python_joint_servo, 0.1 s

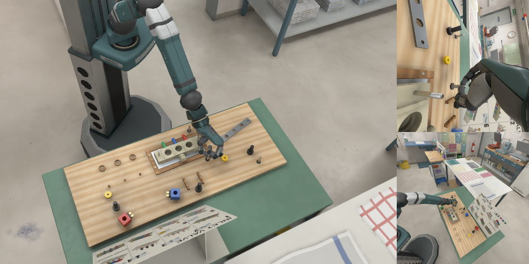R joints 29 36 98 -4 -45, 634 -340 76, 9 -54 -84, 99 9 5, 0, tips 18 35 106, 19 53 108, 6 43 67. Torso joints 595. Base. Camera 791 -979 1264, -17 51 -84, 90 44 8
arm.servo_j([0.515, 0.624, 1.715, -0.076, -0.790])
arm.gripper.move(0.000)
arm.move_thumb(0.018, 0.035, 0.106)
arm.move_index(0.019, 0.053, 0.108)
arm.move_middle(0.006, 0.043, 0.067)
torso.move(0.595)
base.move(0.000, 0.000, 0.000)

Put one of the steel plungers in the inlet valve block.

arm.servo_j([0.564, 0.519, 1.869, -0.123, -0.793])
arm.move_thumb(0.018, 0.037, 0.105)
arm.move_index(0.020, 0.051, 0.107)
